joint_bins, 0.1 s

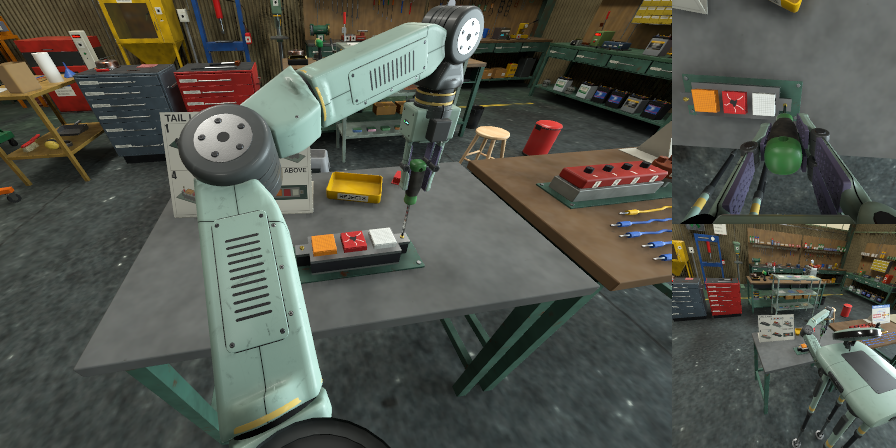R joints -20 119 79 80 62 105 -73, 694 -227 217, 0 2 -100, 11 -99 -2, 31. Torso joints 617. Base. Head -7 40. Camera 240 -10 496, 76 -9 -64, -11 -99 0

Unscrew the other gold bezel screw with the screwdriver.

128 127 127 127 128 129 83 57 128 128 128 128 128 128
